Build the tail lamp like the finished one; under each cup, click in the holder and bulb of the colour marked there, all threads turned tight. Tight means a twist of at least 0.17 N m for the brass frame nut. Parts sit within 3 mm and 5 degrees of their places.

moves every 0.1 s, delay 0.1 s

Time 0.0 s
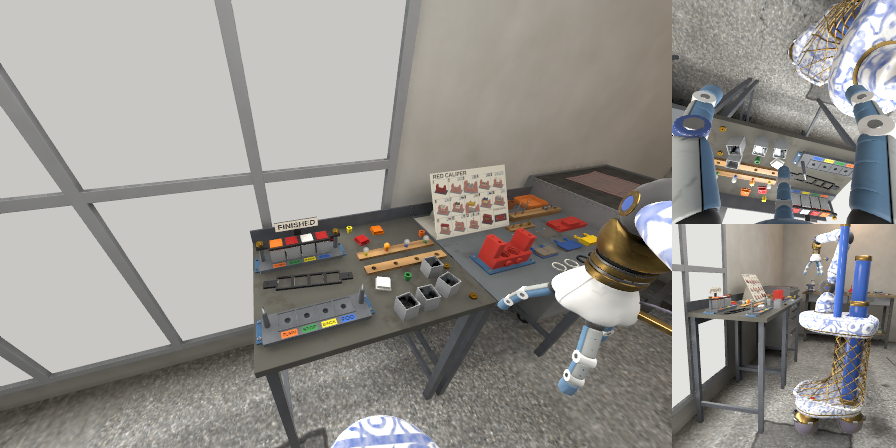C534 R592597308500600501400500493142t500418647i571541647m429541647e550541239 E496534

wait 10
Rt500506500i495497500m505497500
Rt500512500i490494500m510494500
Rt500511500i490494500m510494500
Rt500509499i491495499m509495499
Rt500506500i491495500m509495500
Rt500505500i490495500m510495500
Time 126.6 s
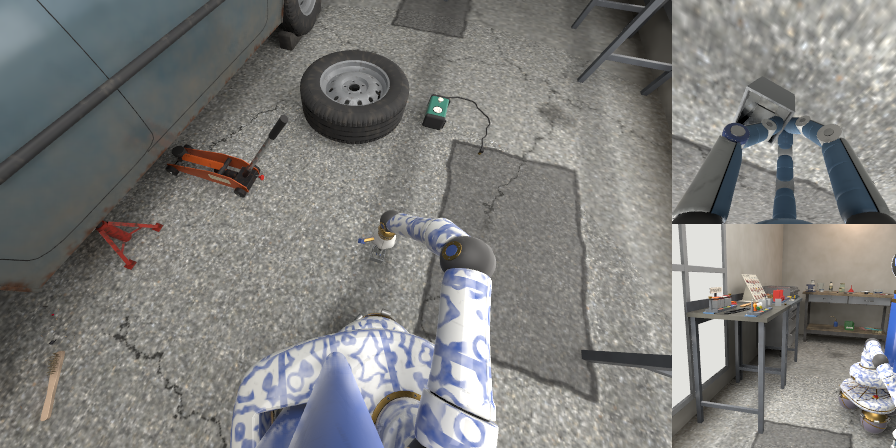C565 R545732334500600501534499594000t500491646i506505645m495505645e565609282 E580565

R502447497499504500500
R503449494499505500500
R504449493499506500500
R505449491499506500500i486487489m514487489e510459484
R505449489500506500500
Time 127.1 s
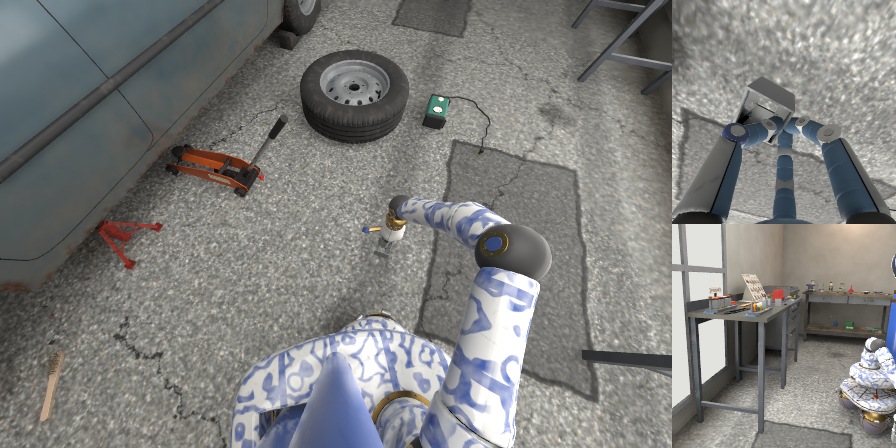C565 R547708332500600501541499591000t500491646i506505645m495505645e568590278 E580565

R507450487500506501500
R507451486499506501500
R508452485499506500500i487487489m513486489
R508452484499506500500
R509453482499506500500e506466471
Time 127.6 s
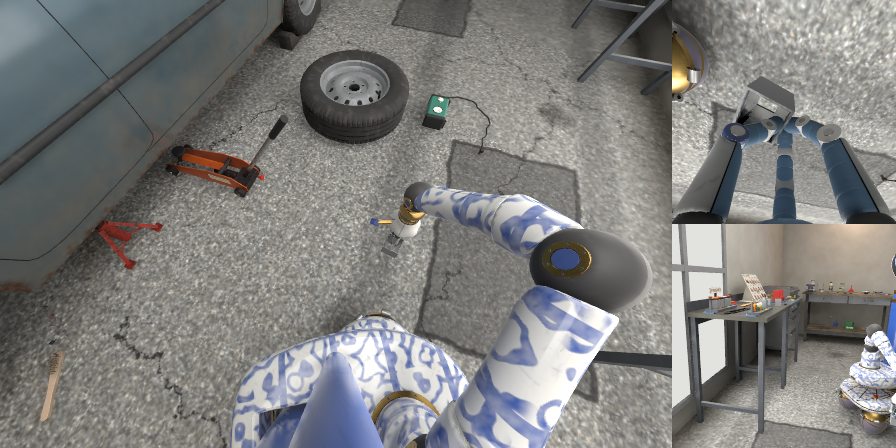C565 R550682324500600501550499587000t500491646i506504645m495504645e572569267 E580565

R509453480499506500500
R510454478499506501500
R510454477499506501500
R510455475499507500500t500517490i488486490m512486490
R510456474499508500500
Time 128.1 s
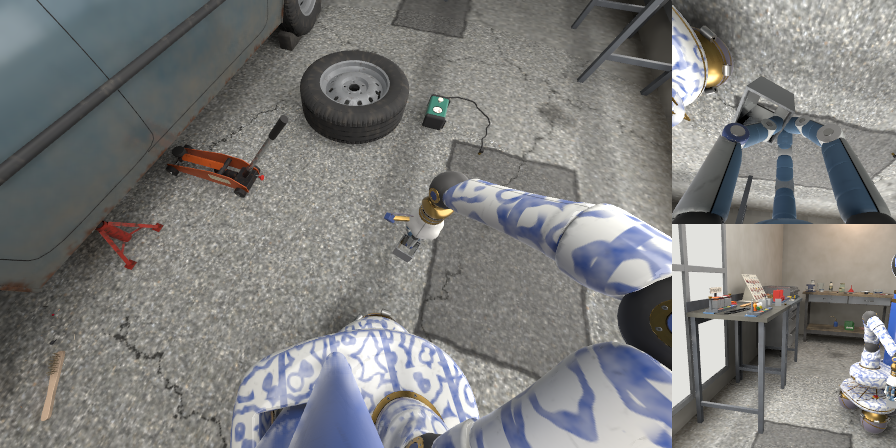C565 R555659313500600501559499581000t500491646i506504645m495504645e572551250 E580565

R511457473499509501500
R512458472499510501500e489475460
R512459471499510500500
R512460470500509500500
R511459469500509501500
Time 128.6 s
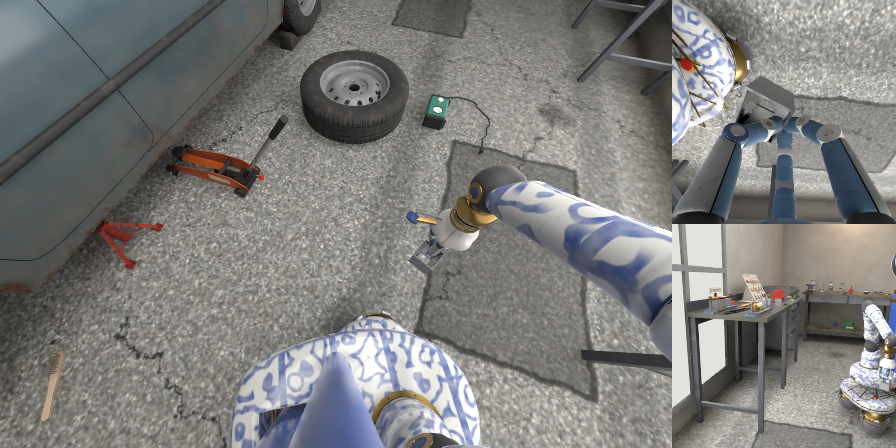C565 R562635297501600501572499569000t500491646i506504645m495504645e562534224 E580565

R512460468499510501500t500518489i489486490m511486490
R512461467499509500500
R512461466499509500500
R512461465499509501500
R511463466499509501500
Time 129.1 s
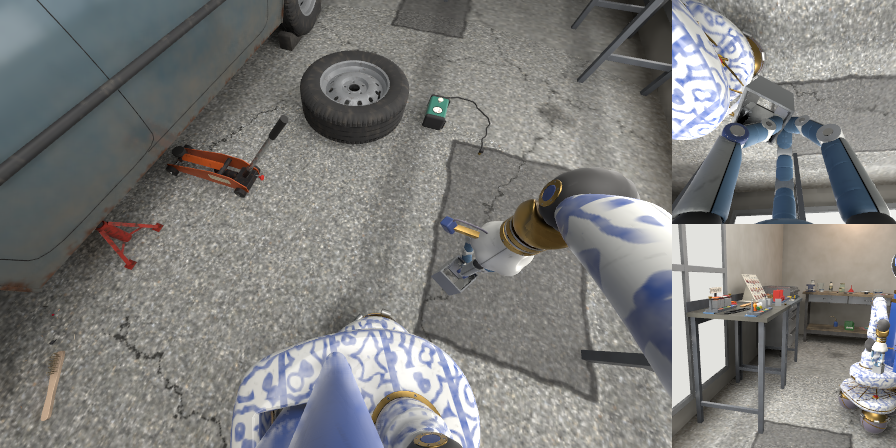C565 R567617281501600501582499557000t500491646i506504645m495504645e540527212 E580565

R511463465500509501500i490487491m510486491
R511463465500509500500
R511466467499508500500
R510471472499507500500
R508477478499506500500
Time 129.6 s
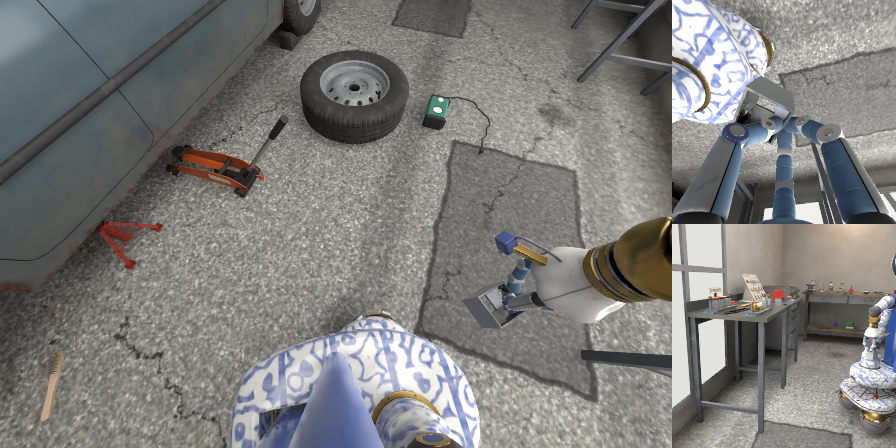C565 R573600264500600501590499544000t500491646i506504645m495504645e515529208 E580565

R506483483499505500500
R504491491m509485491
R502496497
hold
Rt500519488i491486491
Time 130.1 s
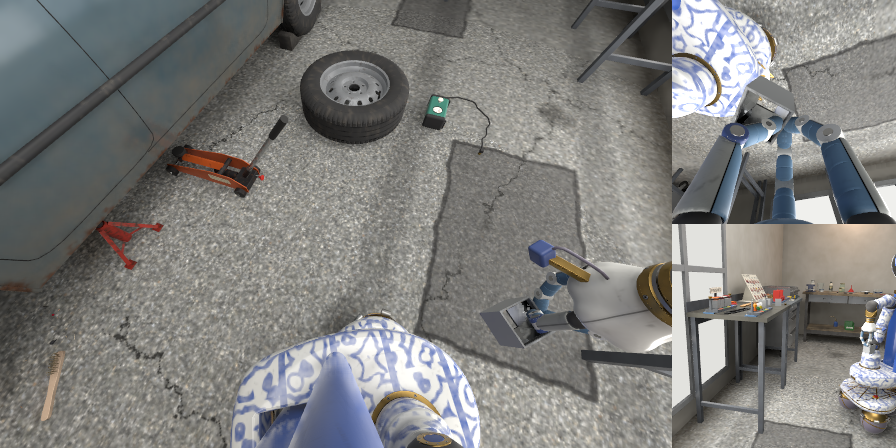C565 R575594258500600500592500539000t500491646i506504645m494504645e512530207 E580565

hold
R500498500
R500494500e500495501
R500490500i492486492m508485491e500490501
R500487500e500486501
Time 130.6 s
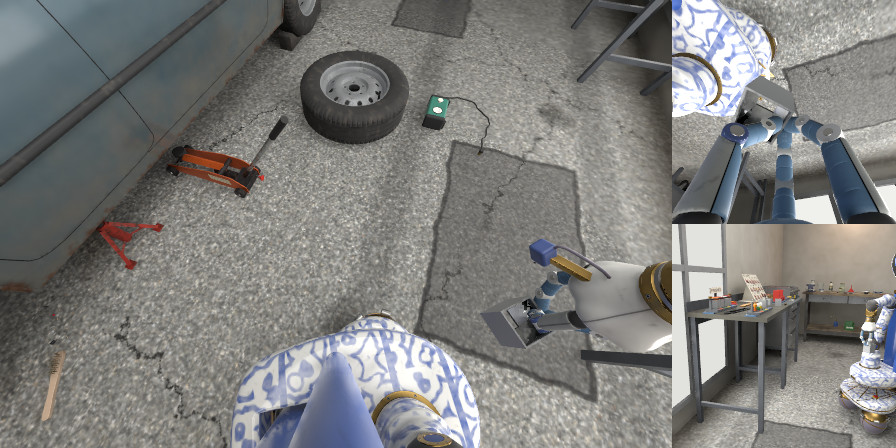C565 R575593258500600500592500539000t500490646i507504645m494504645e512531207 E580565

R500484500e500483500
R500480500e500480500
R500477500e501478500
R500474500e501478500
R500474500e500478500
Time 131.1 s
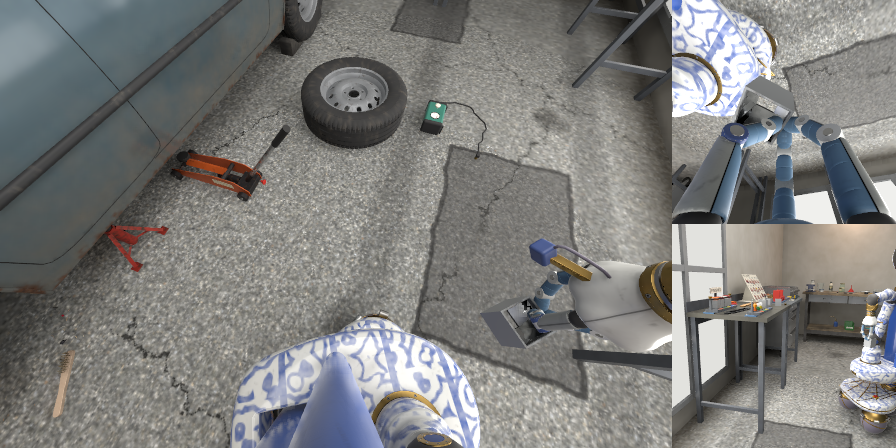C565 R575593258500600500592500539000t500490646i507503645m494504645e512531207 E580565

R500476500e500478500
R500478500e500478500
R500479500e500478500
R500476500e500478500
R500478500e500478500
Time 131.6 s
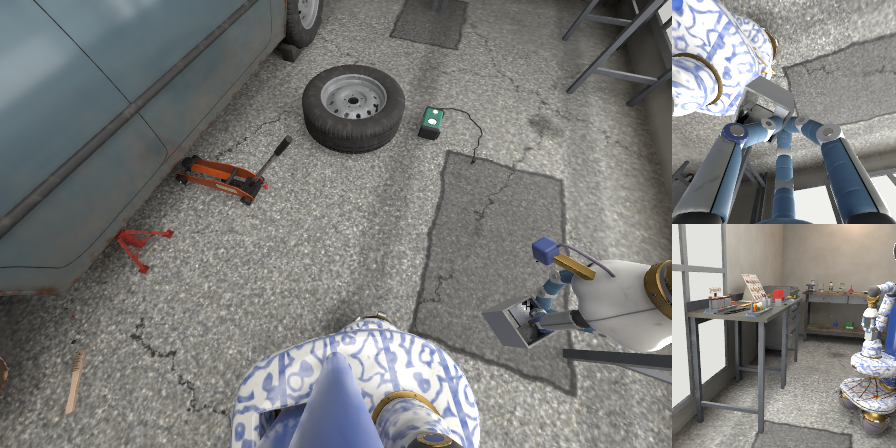C565 R575592258500600500592500539000t500490646i507503645m494504645e512531207 E580565

R500478500e500478500
R500478500e500478500
R500478499e500478500
R500477499t500520487m507486492e500478500
R500478500e501478500
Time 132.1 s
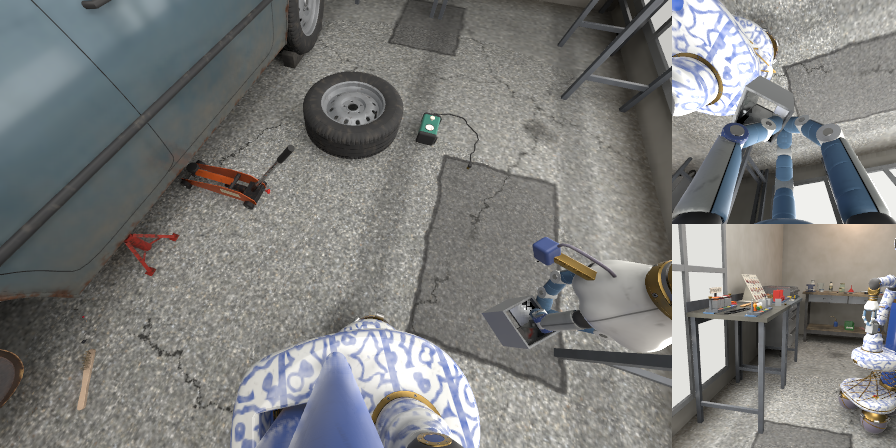C565 R575592258500600500592500539000t500490646i507503645m494504645e512532207 E580565

R500479500e501478500
R500478500e500478500
R500477500e500478501
R500479500e500478501
R500478500e501478500
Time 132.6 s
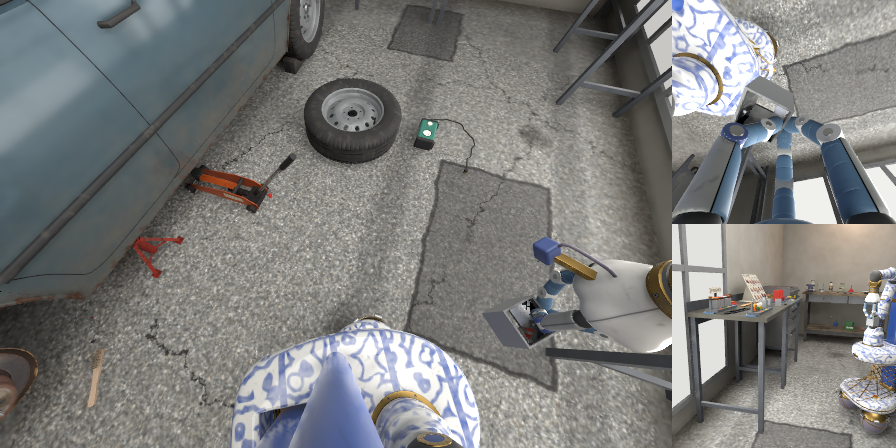C565 R575592258500600500592500539000t500490646i507503645m494504645e512531207 E580565

R500478500e501478500
R500477500e500478500
R500477500e500478500
R500478500e500478500
R500479500e500478500
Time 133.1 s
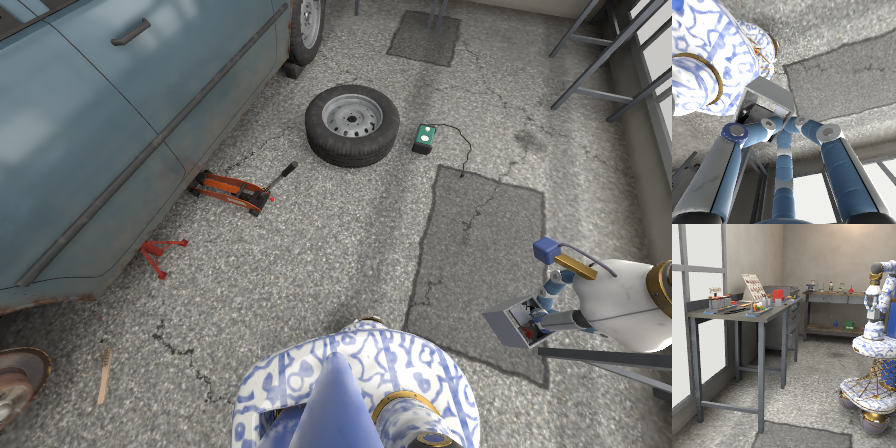C565 R575592258500600500592500539000t500490646i507503645m494504645e512531207 E580565

R500479500e500478500
R500477500e500478500
R500478500e500478500
R500478500e500478500
R500478500e500478500
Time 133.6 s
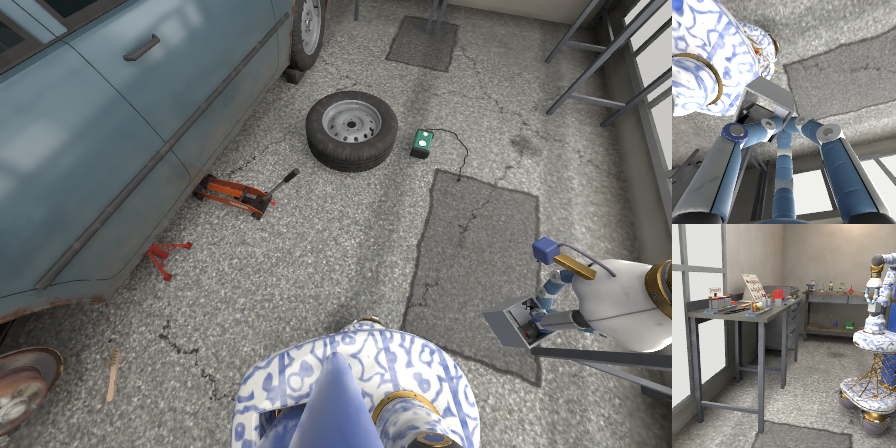C565 R575592258500600500592500539000t500490646i507503645m494504645e512531207 E580565

R500478500e500478500
R500477499e500478500
R500478499e500478500
R500480500e501478500
R500482500e501478501
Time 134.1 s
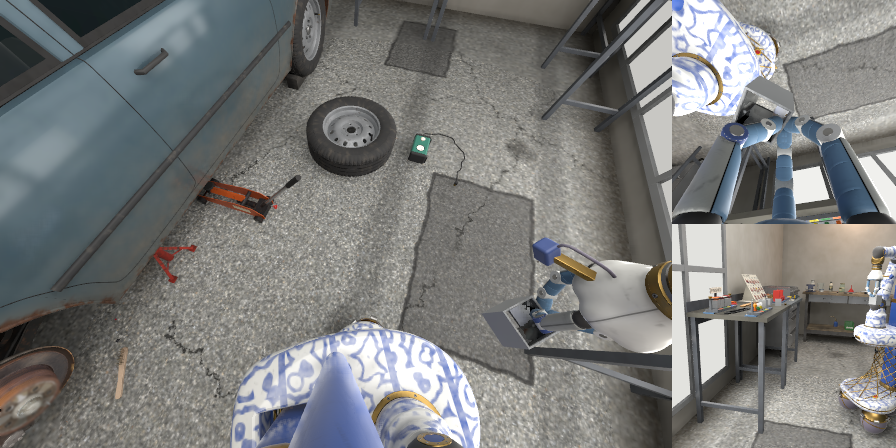C565 R575592258500600500592500539000t500490646i507503645m494504645e511532207 E580565

R500485500e500480501
R500489500e500486501
R500493500e501492500
Re501498500
hold
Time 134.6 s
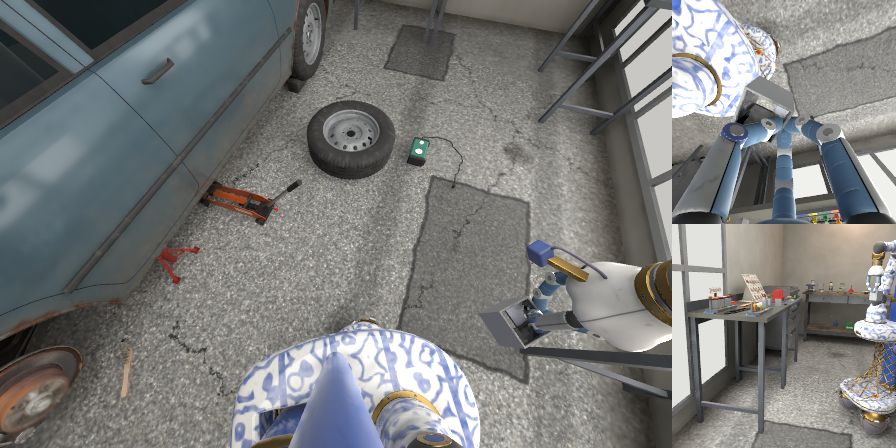C565 R575594258500600500592500539000t500490646i507503645m494504645e512530207 E580565

hold
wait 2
E494499
E475495
E445490
E412483
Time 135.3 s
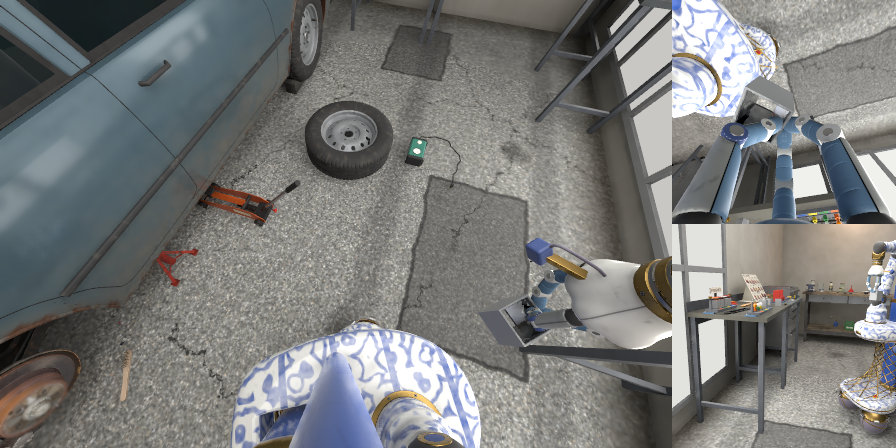C565 R574594260500600500591500542000t500490646i507503645m494504645e512530207 E578565

E381478
E358473
E344471
E339470
E345471
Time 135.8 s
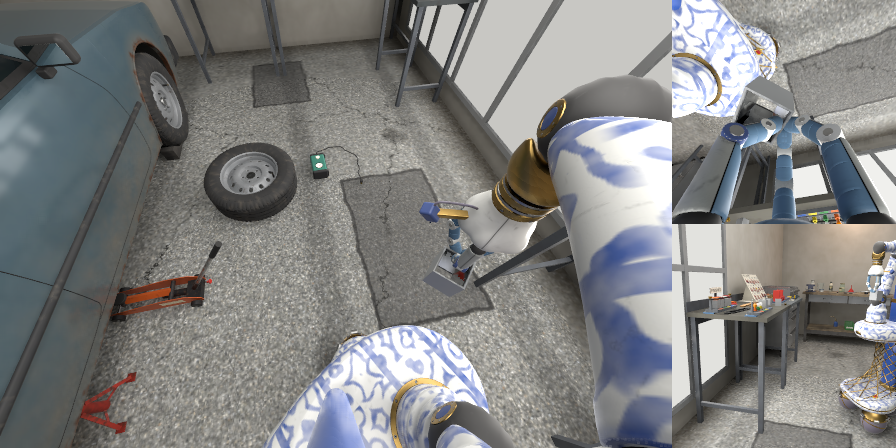C558 R547596296500600500552500585000t500490646i507503645m494504645e525532217 E544558

Ri493486492m506486492 E361474
E387479
E419485
hold
hold
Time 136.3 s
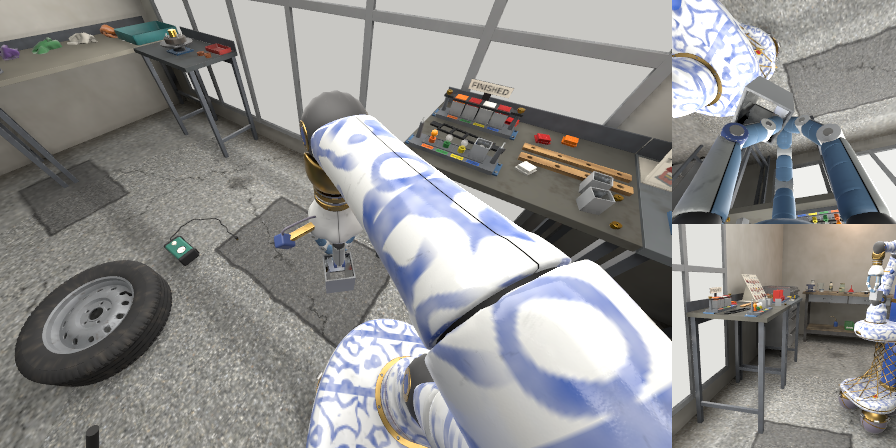C551 R496598310500600500485500599000t500490646i507503645m494504645e530535236 E504551

hold
hold
Ri494487492
hold
hold
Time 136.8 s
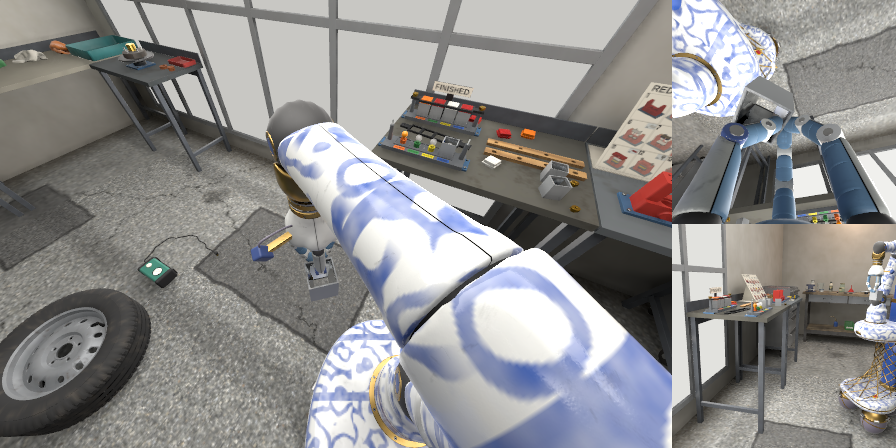C550 R490598309500600500478500597000t500491646i507504645m494504645e529535238 E500550

Ri494486493
Ri493486493 B503500498
Ri494486493m505486492 B507500495
Ri493486493m506486493 B512500491
B516499488
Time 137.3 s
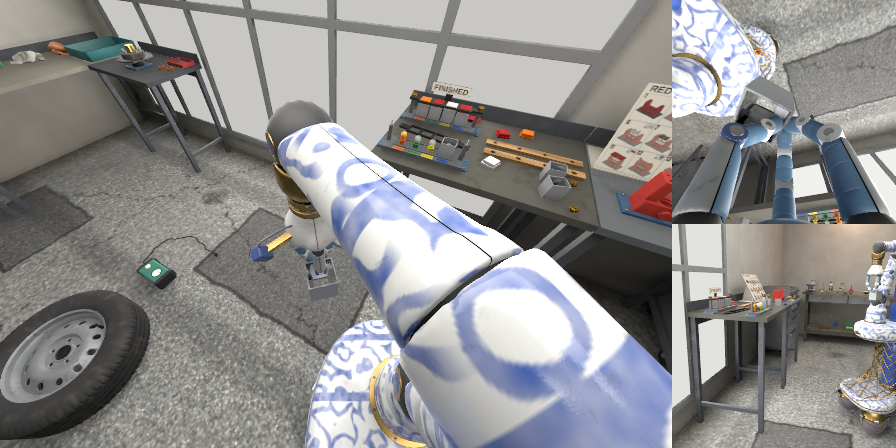C550 R490598309500600500478500597000t500491646i507504645m494504645e529535238 E500550

Ri492486493m507486493 B521499484
B525499481
B529499478
B532498476
B536498473
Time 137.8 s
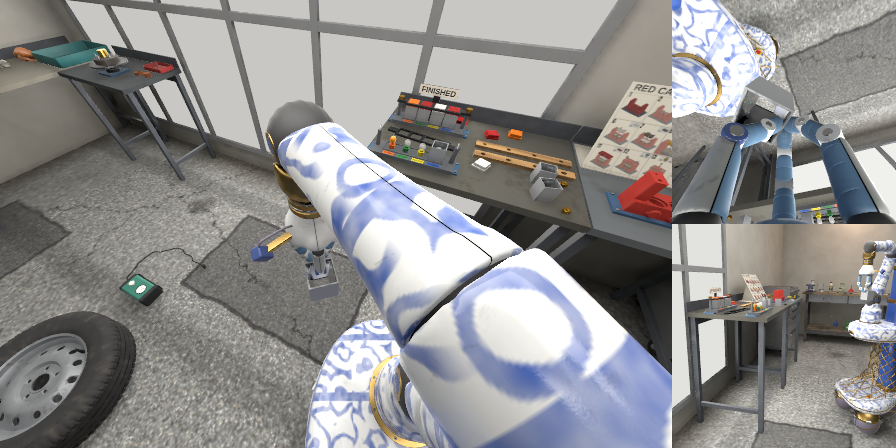C550 R490598309500600500478500597000t500491646i507504646m494504645e529535238 E500550

B540498470
B543498468
B546498466
B549497464
B551497462
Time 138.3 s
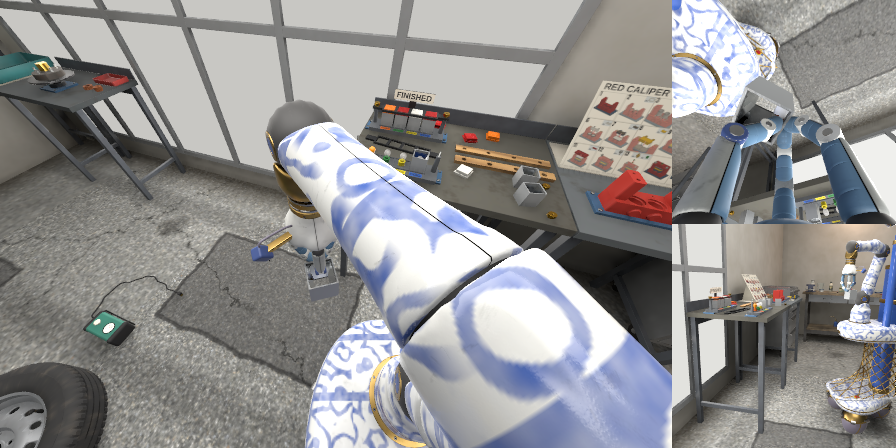C550 R490598309500600500478500597000t500491646i507504646m494504645e529535238 E500550

B552497460
B554497459
B556496458
B557496457
B557496457
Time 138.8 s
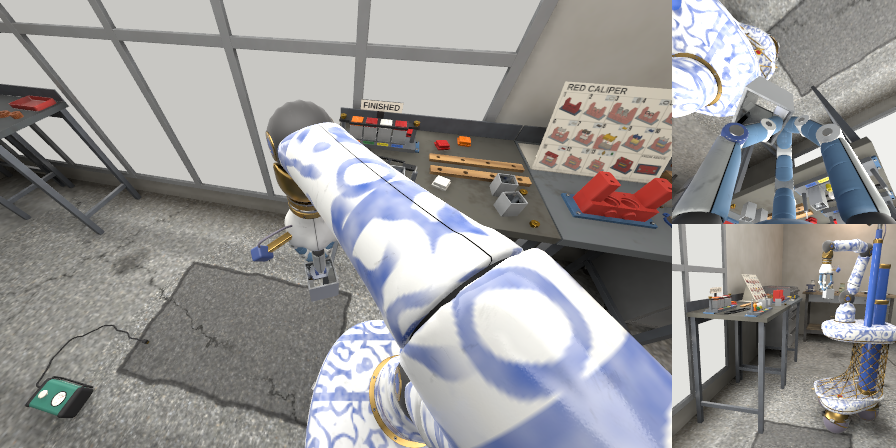C550 R490598309500600500478500597000t500491646i507504646m494504645e529535238 E500550

B557497457
B557497458
B556497458
B556496458
B554496459
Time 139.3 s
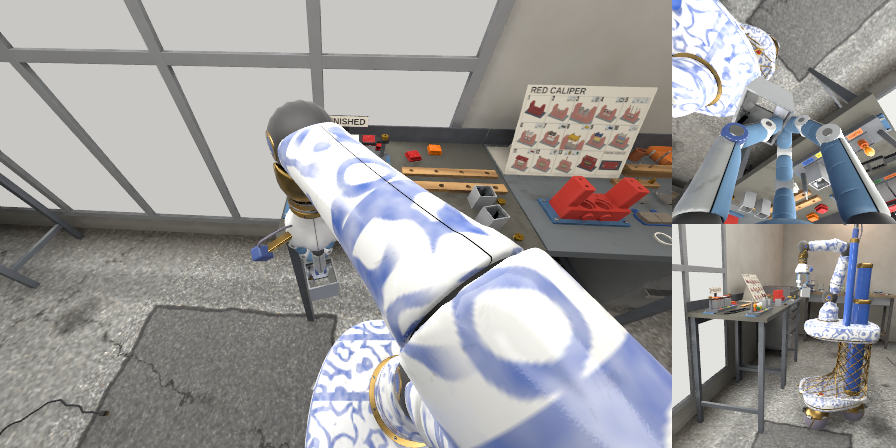C550 R490598309500600500478500597000t500491646i507504646m494504645e529535238 E500550

B552497461
B550497462
B548497464
B546497465
B543498468
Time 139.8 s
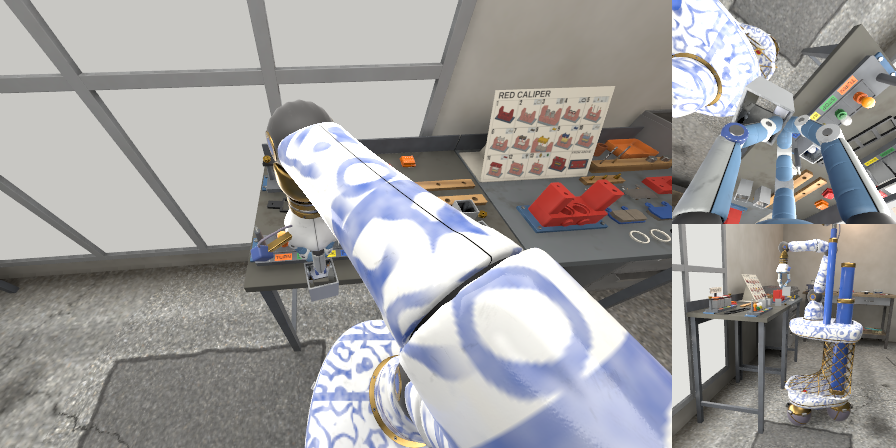C550 R490598309500600500478500597000t500491646i507504646m494504645e529535240 E500550

B539498470
B536499473
B532499476
B529499479
B524499482
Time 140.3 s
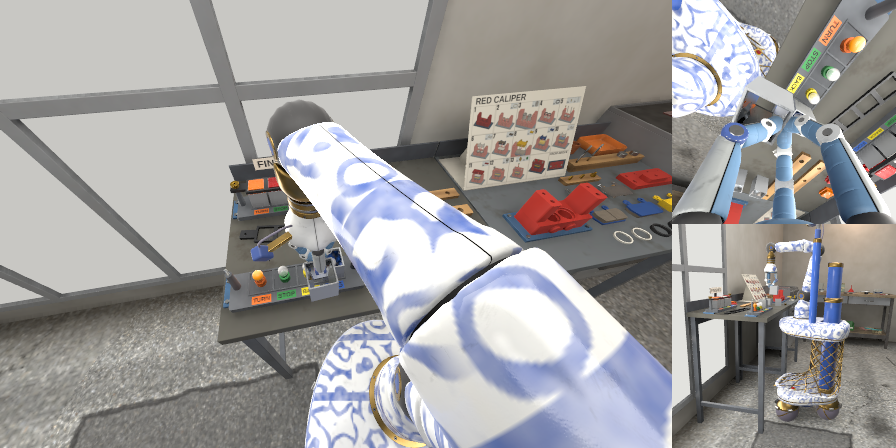C550 R490598309500600500478500597000t500491646i507504646m494504645e529535238 E500550

B520499485
B516499488
B512499491
B507500495
hold
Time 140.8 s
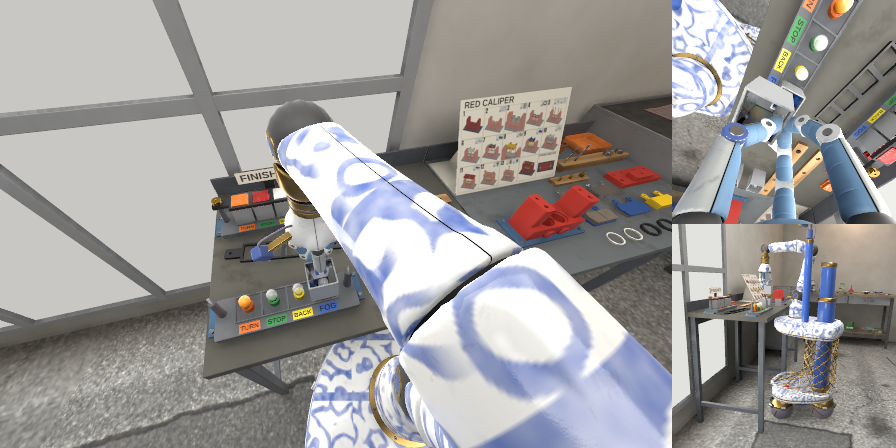C550 R490598309500600500478500597000t500491646i507504646m494504645e529535238 E500550

hold
hold
hold
R497495501
R493491502
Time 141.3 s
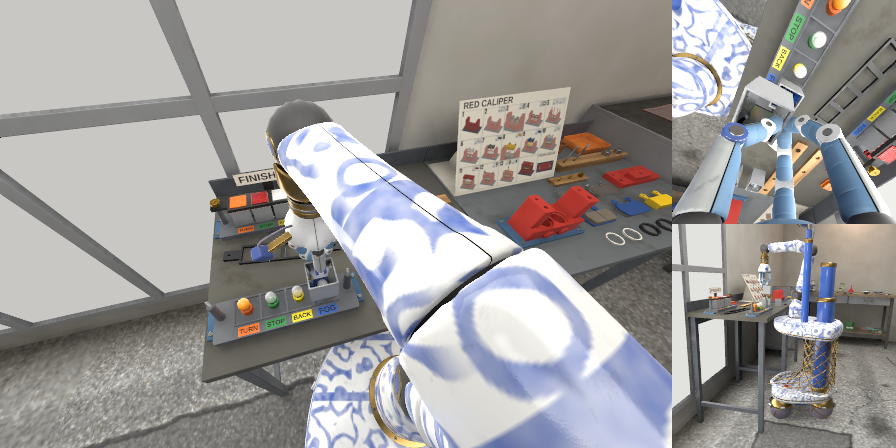C550 R490598309500600500478500597000t500491646i507504646m494504645e529535238 E500550

R485495504501500499500
R478503506501499498500
R472512508501499498500
R470519508501499499500
R475520507501499499500
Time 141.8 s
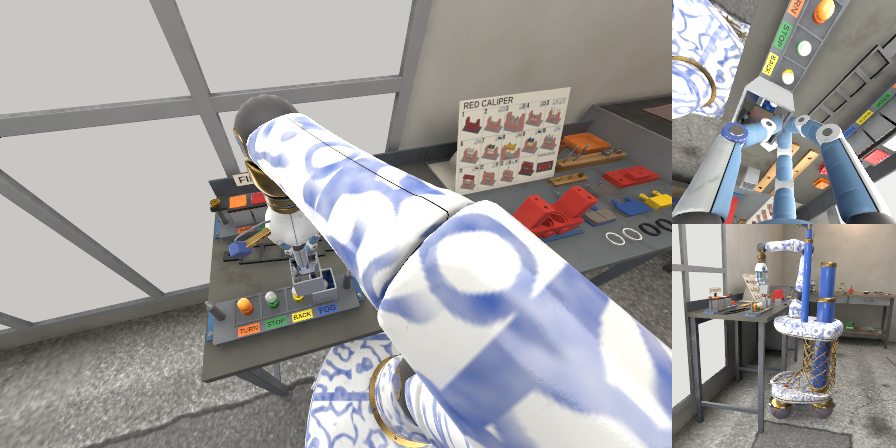C550 R481598312503600502477499597000t500491646i507504646m494504645e529533246 E500550

R482520505
R490521502501500500500
R496523500
R499526500
R500528500
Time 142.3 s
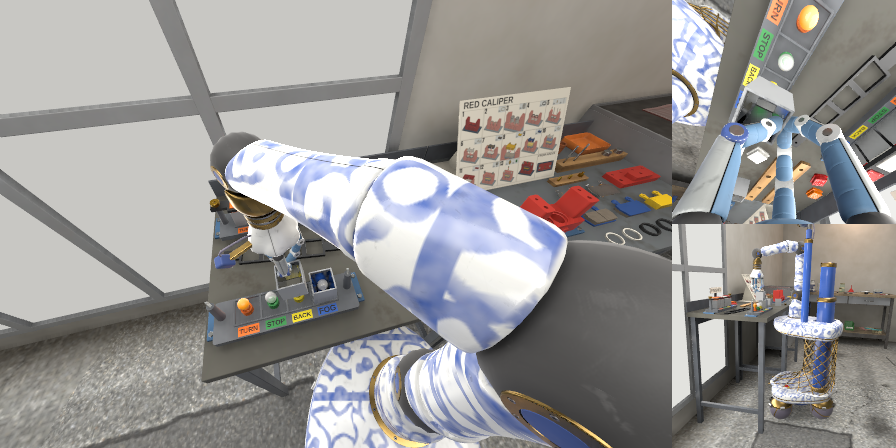C550 R473609314504600503476498597000t500491646i507504646m494504645e530532258 E500550

R500525500
R500519500
R500510500
hold
hold
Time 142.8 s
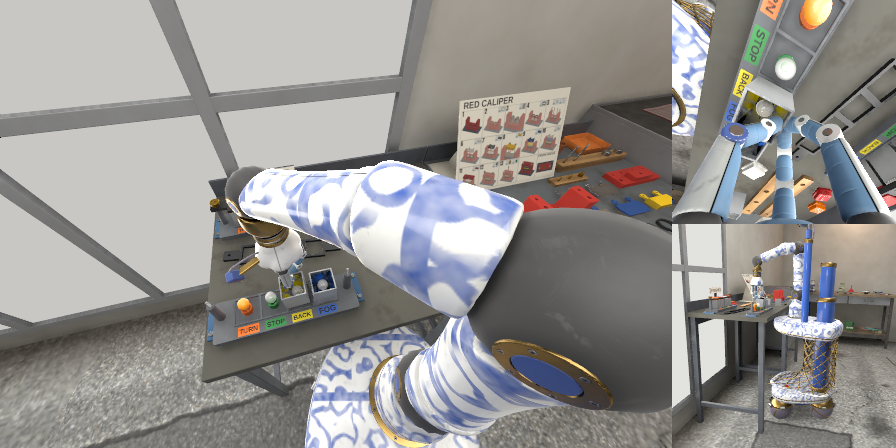C550 R473621314504600503476498597000t500491646i507504646m494504645e530531263 E500550

hold
R503500502501500500500
R505501502502501500500
R504502501
R502503500
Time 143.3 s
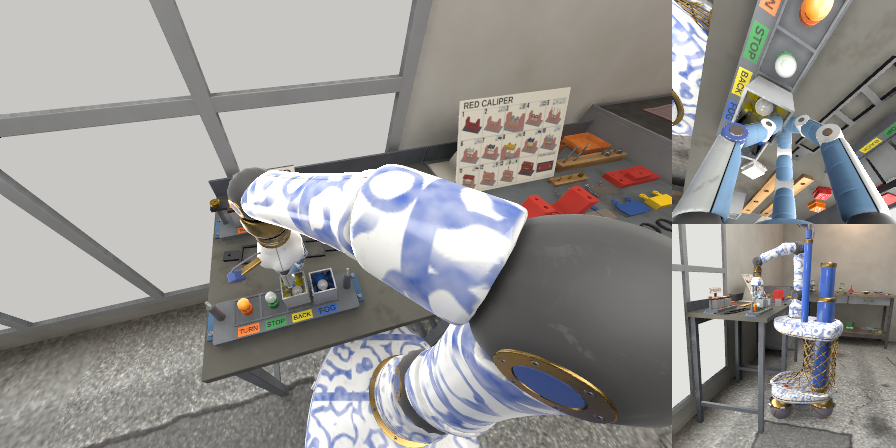C550 R474621314504600504477497597000t500491646i507504646m494504645e530531262 E500550

R500504500
R500504499
R498503497
R498501496
R499502499497500501500
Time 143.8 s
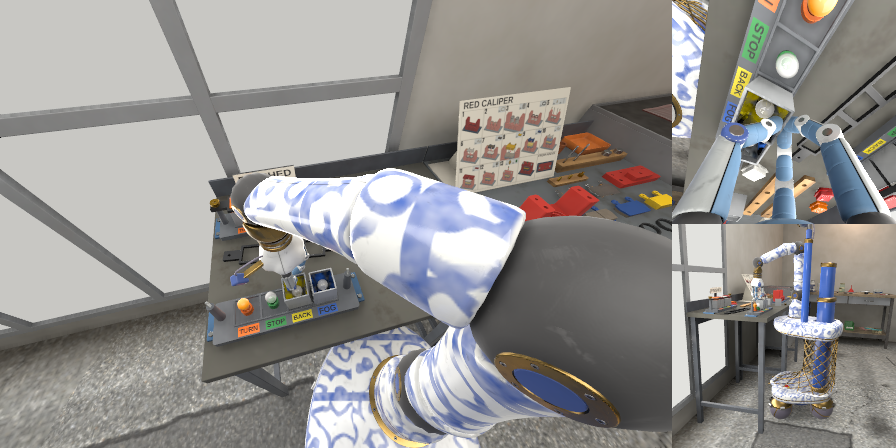C550 R474623314504600505477496597000t500491646i507503646m494504645e530531262 E500550

R501504502495500503500
R503505504494500504500
R503504503494500504500
R502502503
R501501502
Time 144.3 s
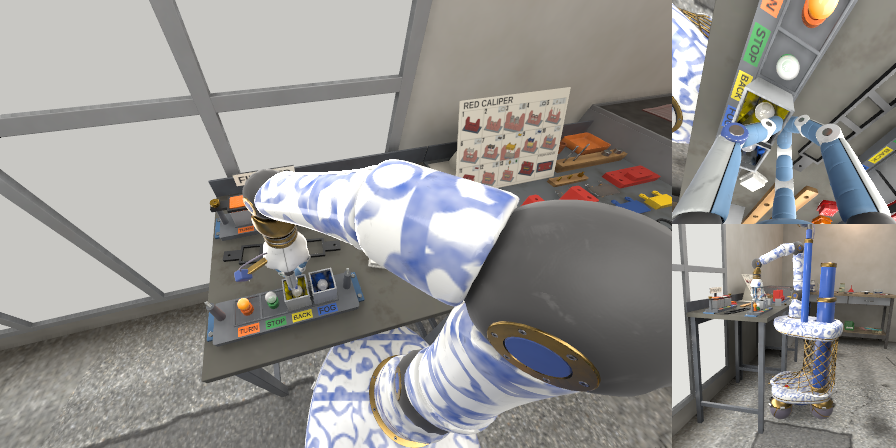C550 R474624314499600497477503597000t500491646i507504646m494504645e531532265 E500550

hold
hold
Rt500511494i495494496m504494496
Rt500499500i499500500m501500500
Ri501500500m499500500
Rt500499500i502500500m498500500
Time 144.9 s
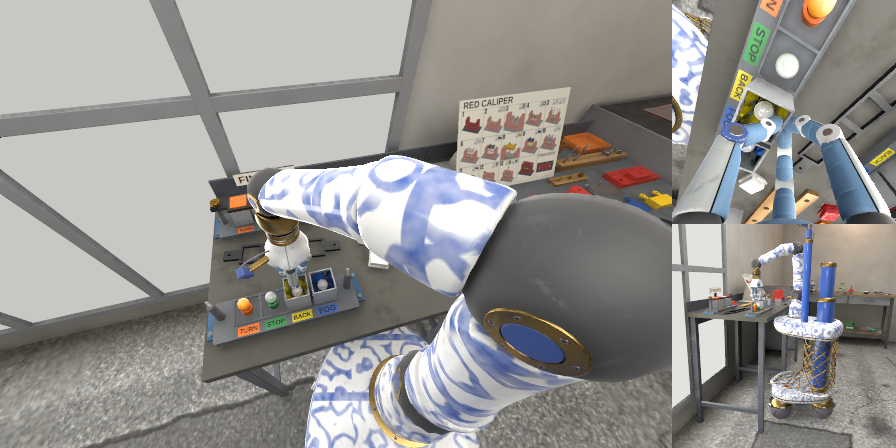C550 R475625315499600496477504597001t500490646i507504646m494505645e531532266 E500550

R500501500t500499500i502501500m498501500
Rt500498500i503501500m497501500
Rt500491499i510505500m490505500
R500498500t500490500m490505501
R500492500t500493500i508504501
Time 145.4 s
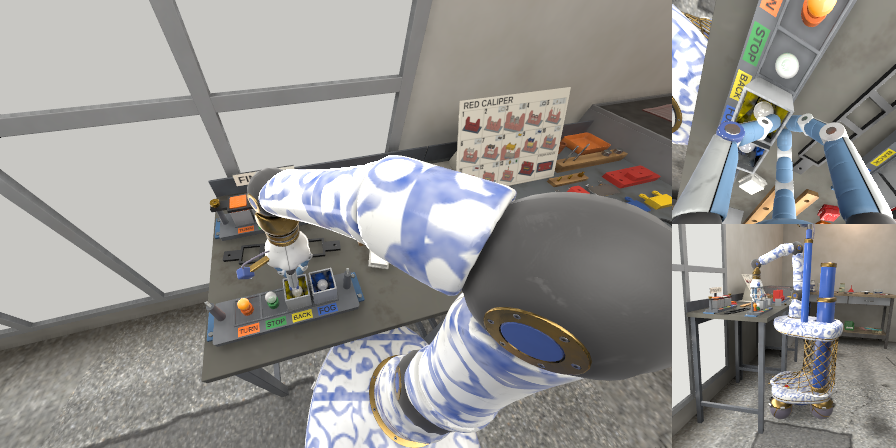C550 R475625315499600496477504597010t500485646i511506646m490507645e531532266 E500550

R501485501t500496501
R506483503500502500500
R514485507500505500500t500500501i501501500
R526487513500509500500t500501500
R536489517500512499500t500501500
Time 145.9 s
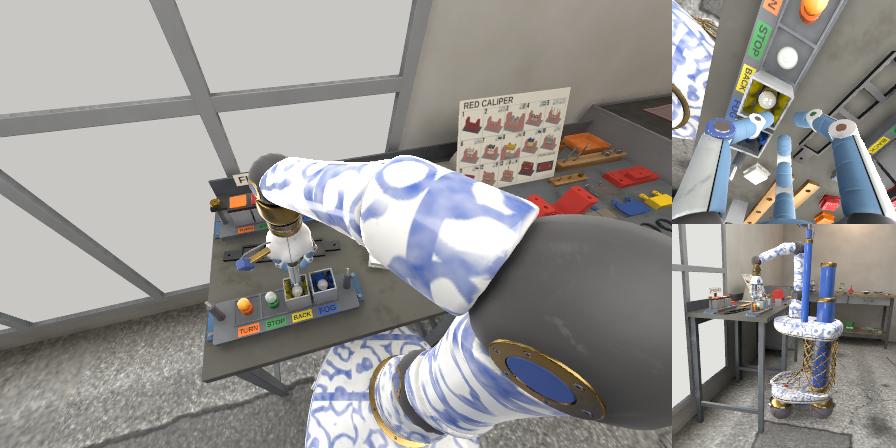C550 R477619316498600496480503598026t500478647i519510647m482511646e530531261 E500550

R545491520500515499500
R550493521500517499500
R553495520501517499500
R554497519501518499500
R555499517500518499500
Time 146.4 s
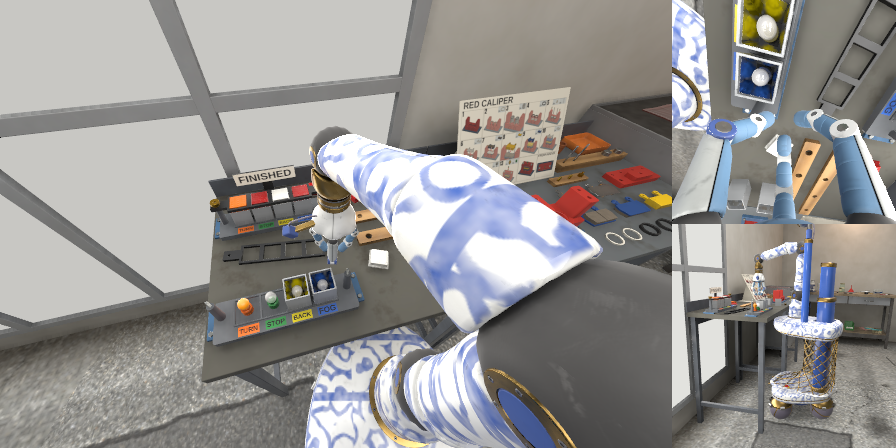C550 R500614327498600497507503600026t500479647i519511647m482511646e530532255 E500550

R555500515500518499500
R556500513501518498500
R556500511501518498500
R556502509500518498500
R556503508500518498500
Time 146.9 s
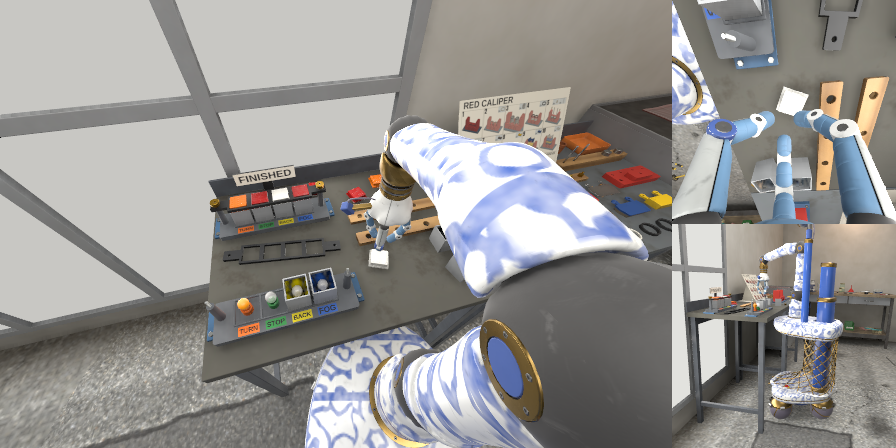C550 R529614334497600498538503592026t500479647i519511647m482511646e531532256 E500550

R557504506500518499500
R557504503501518499500
R557505501500518498500
R556506500500518498500
R556508498500517498500
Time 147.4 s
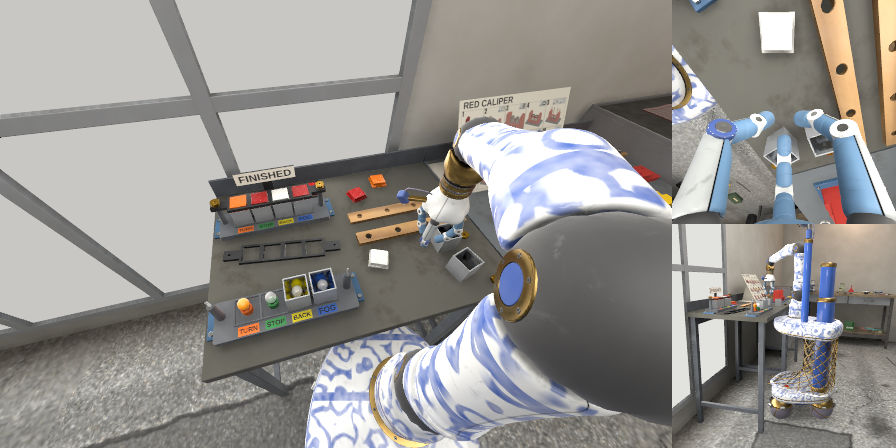C550 R558616337498600499566502575026t500479647i519511647m482511646e536531263 E500550

R554509497500517498500
R547511496500515498500
R539512496500512499500
R528513496500508499500
R517512497500505499500
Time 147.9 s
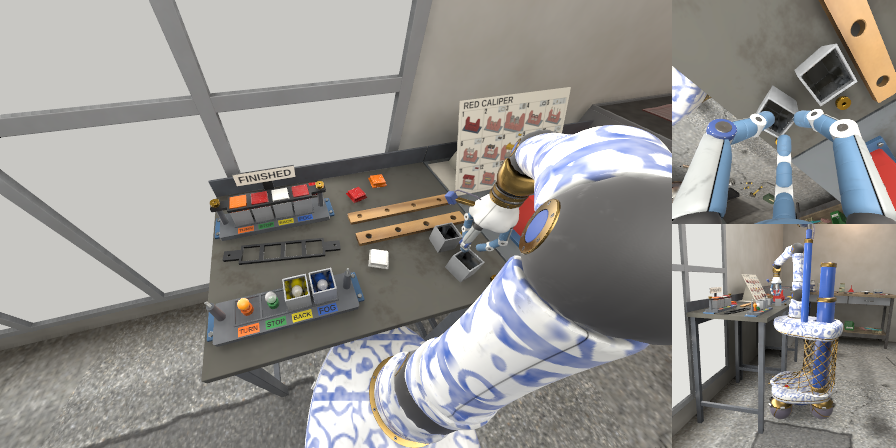C550 R585621335498600499585502553026t500479647i519511647m482511646e545532271 E500550

R507508499
hold
hold
hold
R501507499501501499500t500505500i496498500m504498500
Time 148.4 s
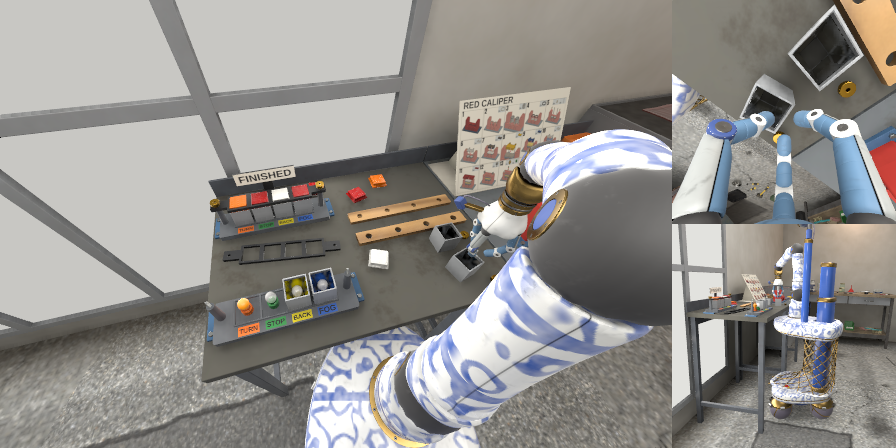C550 R588624335499600499586501550026t500479647i519511647m482511646e546532272 E500550

R502514499
R502515499501500500500t500505500i496498500m504497500
R501511499t500505500i496497500m504497500
R500506500t500505500i496498500m504497500
R500503500t500505500i496497500m504498500
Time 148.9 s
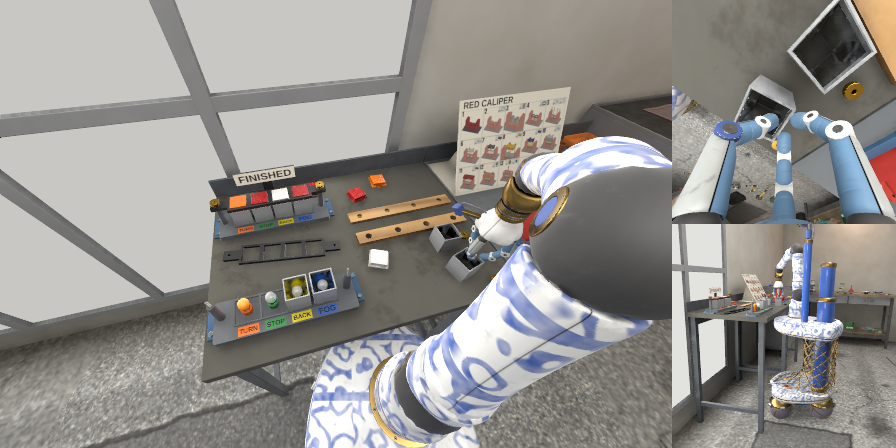C550 R589630334500600501587500550016t500485647i515508647m486508647e547533273 E500550

Rt500505500i495498500m505497500
Rt500506500i495497500m505497500
Rt500500499i495497500m501499500
R500499500i495496499
R499493500t500502499i496497499m502498499
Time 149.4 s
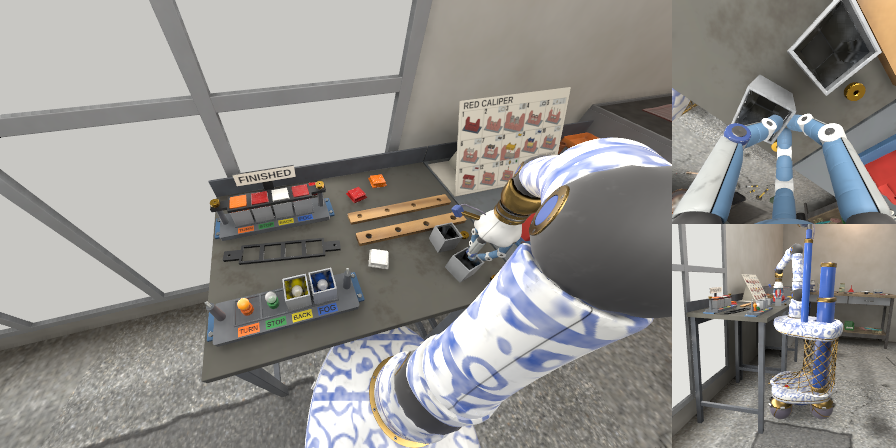C550 R589630334500600501587500550005t500490648i509506648m491506648e547533273 E500550

R496485501500499500500t500510497i492495495m510494495
R487479501500497500500t500517493i486491490m517490490
R476476503500494500500t500520489i481488485m520487485
R464476503500490501500m518487486
R456477503499487501500m519488486
